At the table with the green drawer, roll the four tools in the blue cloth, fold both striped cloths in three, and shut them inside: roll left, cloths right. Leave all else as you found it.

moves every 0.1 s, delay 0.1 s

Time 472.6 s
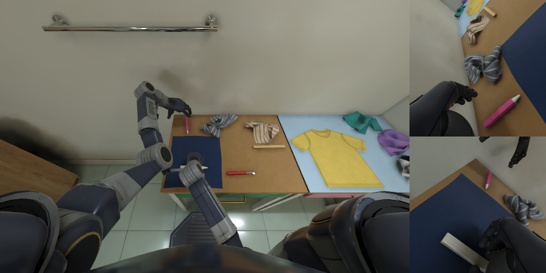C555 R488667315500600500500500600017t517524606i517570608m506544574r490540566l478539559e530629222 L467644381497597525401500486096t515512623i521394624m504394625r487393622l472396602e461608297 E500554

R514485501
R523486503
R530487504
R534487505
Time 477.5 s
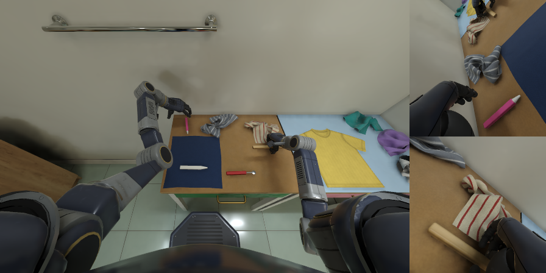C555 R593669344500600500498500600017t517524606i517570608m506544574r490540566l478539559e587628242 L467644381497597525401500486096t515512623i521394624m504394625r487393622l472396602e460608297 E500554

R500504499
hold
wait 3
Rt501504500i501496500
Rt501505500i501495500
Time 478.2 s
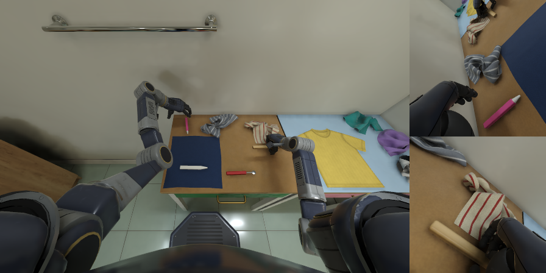C555 R593670344500600500498500600017t517524606i517570608m506544574r490540566l478539559e586629242 L467644381497597525401500486096t515512623i521394624m504394625r487393622l472396602e460608297 E500554

Ri500495500
Ri500495500
Rt500501500i500495500
Rt500502500i501495500
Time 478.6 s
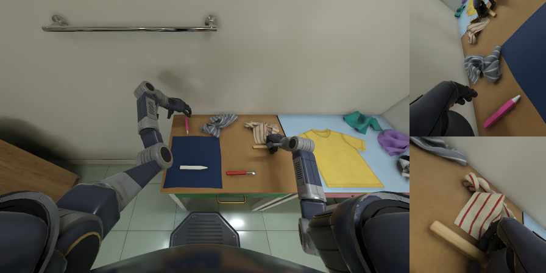C555 R593670344500600500498500600010t518529606i518564608m506544574r490540566l478539559e586629242 L467644381497597525401500486096t515512623i521394624m504394625r487393622l472396602e460608297 E500554

Rt500503500i501495500
Rt500501500i500499500
Rt500502498i500497498m500500499l501500500
Rt500505497i501494497m500500497r500500497l501500497
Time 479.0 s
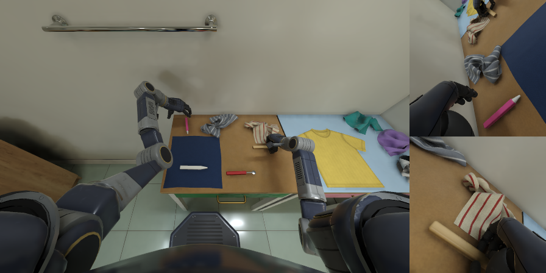C555 R593670344500600500498500600007t518530607i518560608m506544574r490540566l478539559e586629242 L467644381497597525401500486096t515512623i521394624m504394625r487393622l472396602e461608297 E500554

Rt500506497i501493497
Rm500500497r500500497
Rm500500497r500500497l501501498
Rm500500497l501501498
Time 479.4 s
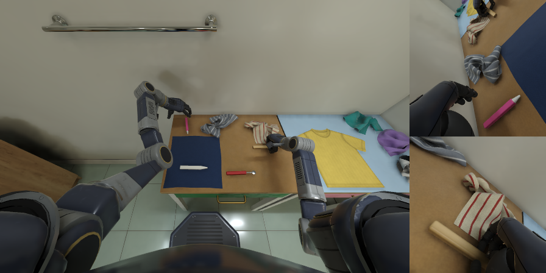C555 R593670344500600500498500600005t518532606i518560608m507544571r490540562l479539556e586629242 L467644381497597525401500486096t515512623i521394624m504394625r487393622l472396602e461608297 E500554

Rm500500497r500500497l500501498
hold
R499497499m500500497r500501497l500500498
R499494499
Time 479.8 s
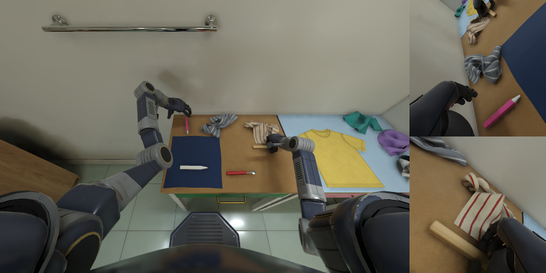C555 R593670344500600500498500600005t518532606i518561608m507544567r490540559l479540554e586629242 L467644381497597525401500486096t515512623i521394624m504394625r487393622l472396602e460608297 E500554

R500492499t500505498m500500497r500501498l500501498
R500491499e506497501
R499491499e506497501
R499491499m500501499r499501499l500501499e504498501
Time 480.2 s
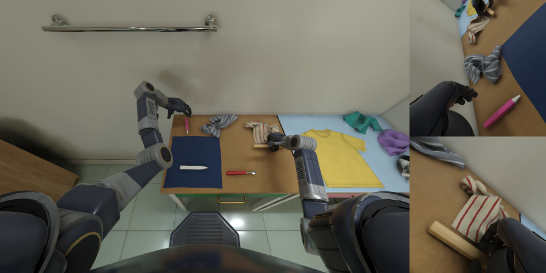C555 R593667344500600500498500600005t518532607i518560609m507544564r490541557l478541552e587628242 L467644381497597525401500486096t515512623i521394624m504394625r487393622l472396602e461608296 E500554

R499491499e504498502
R500490499
R500490499
R499491499
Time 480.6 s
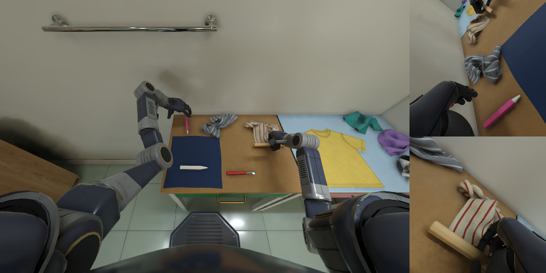C555 R593663344500600500498500600006t518532607i518560609m507545563r490542556l478542551e589627242 L467644381497597525401500486096t515512623i521394624m504394625r487393622l472396602e460608297 E500554

R499492499
R499494499
R500496499r500501499
R500498499
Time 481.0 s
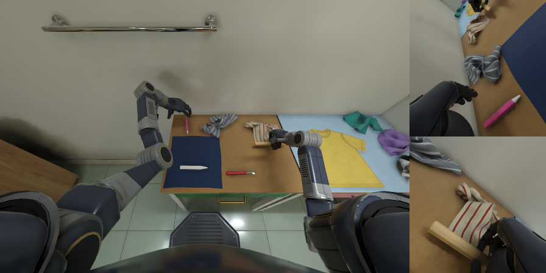C555 R593660344500600500498500600006t518532607i518560609m507545563r490542556l478542551e590627243 L467644381497597525401500486096t515512623i521394624m504394625r487393622l472396602e460608297 E500554

hold
hold
Re496502502
Re486507505
Re479509507
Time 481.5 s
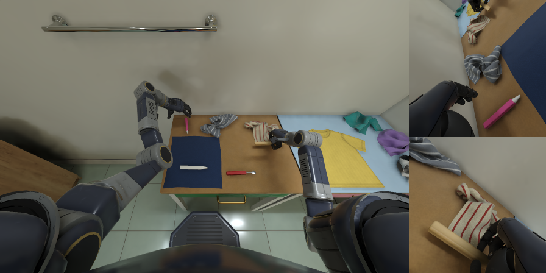C555 R593660344500600500498500600006t518532607i518560609m507545563r490543556l478542551e589627243 L467644381497597525401500486096t515512623i521394624m504394625r487393622l472396602e460608297 E500554

Re479508507
Re481507507
Re482506507
Re484505507
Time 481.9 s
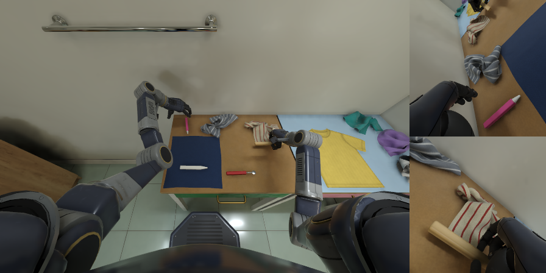C555 R593660344500600500498500600006t518532607i518560609m507545563r490543556l478542551e580631246 L467644381497597525401500486096t515512623i521394624m504394625r487393622l472396602e461608296 E500554

Re485504507
Re486503507
Re487502507
Re487502507
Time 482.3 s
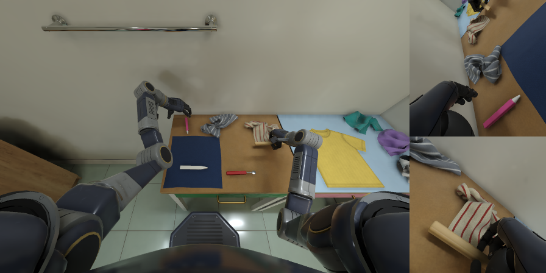C555 R593660344500600500498500600006t518532607i518560609m507545563r490543556l478542551e573633249 L467644381497597525401500486096t515512623i521394624m504394625r487393622l472396602e461608296 E500554

Re488501507
Re489501506
Re489501506
R499499499e489500506
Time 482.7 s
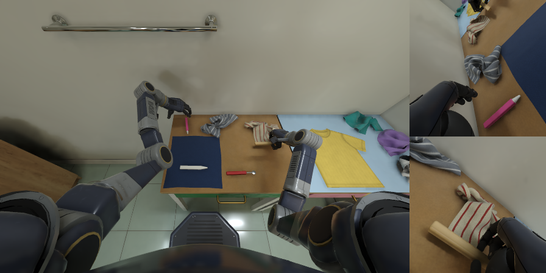C555 R593660344500600500498500600006t518532607i518560609m507545563r490543556l478542551e567634252 L467644381497597525401500486096t515512623i521394624m504394625r487393622l472396602e461608296 E500554

R495497498e492500502
R490495495
R482492491
R473490489
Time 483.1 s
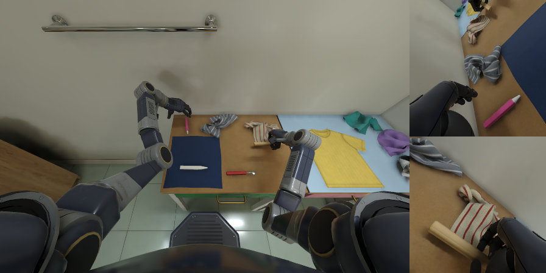C555 R591659343500600500498500600006t518532607i518560609m507545563r490543556l478542551e563634252 L467644381497597525401500486096t515512623i521394624m504394625r487393622l472396602e461608296 E500554

R468490488500501500500
R467492487
R466495486
R465498486500500500500
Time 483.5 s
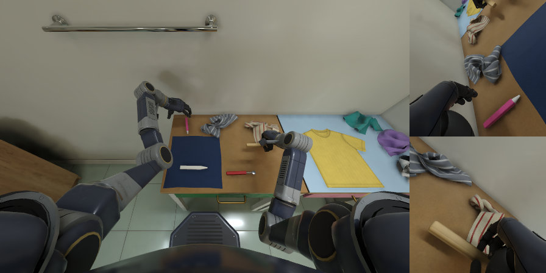C555 R578656338500600500499500600006t518532607i518560609m507545563r490543556l478542551e559635245 L467644381497597525401500486096t515512623i521394624m504394625r487393622l472396602e461608296 E500554

R465499486
R465499486
R466499486
R466500486
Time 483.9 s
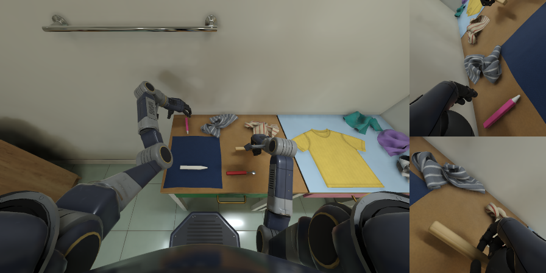C555 R562655332500600500499500600006t518532607i518560609m507545563r490543556l478542551e555636237 L467644381497597525401500486096t515512623i521394624m504394625r487393622l472396602e461608297 E500554

R465500486
R465499485
R466499485
R466500486
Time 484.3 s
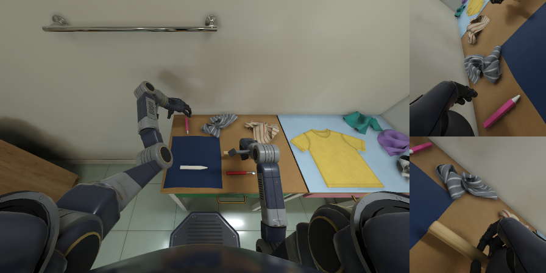C555 R547655326500600500499500600006t518532607i518560609m507545563r490543556l478542551e554635230 L467644381497597525401500486096t515512623i521394624m504394625r487393622l472396602e461608297 E500554

R465500486
R465499486
R466500486
R466500486
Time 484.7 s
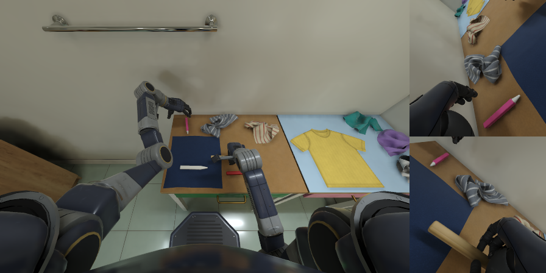C555 R532655321500600500499500600006t518532607i518560609m507545563r490543556l478542551e556635226 L467644381497597525401500486096t515512623i521394624m504394625r487393622l472396602e461608297 E500554

R466500486
R466500486
R466500486
R466500487
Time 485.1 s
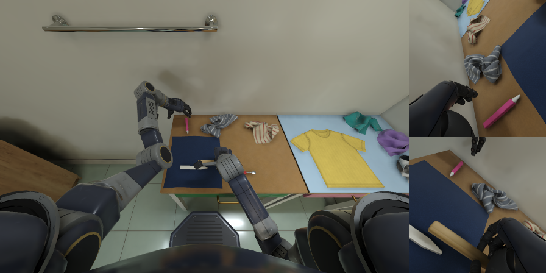C555 R516655315500600500499500600006t518532607i518560609m507545563r490543556l478542551e558635229 L467644381497597525401500486096t515512623i521394624m504394625r487393622l472396602e461608297 E500554

R466503490
R466507493
R467510495
R470512497
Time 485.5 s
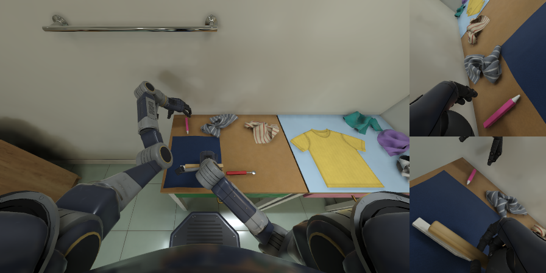C555 R503656311500600500499500600006t518532607i518560609m507545563r490543556l478542551e558636239 L467644381497597525401500486096t515512623i521394624m504394625r487393622l472396602e461608297 E500554

R477513499
R485512499
R493510499
R498510499
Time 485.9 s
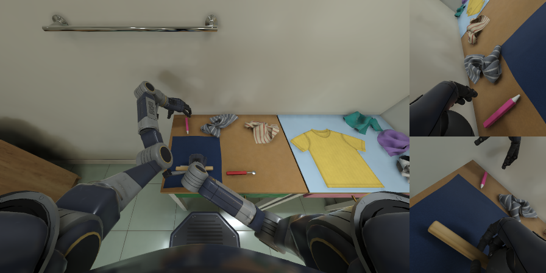C555 R490663310500600500499500600006t518532607i518560609m507545563r490543556l478542551e557635247 L467644381497597525401500486096t515512623i521394624m504394625r487393622l472396602e461608297 E500554

R500510499
R501508499
R501506499500501500500
R501504499
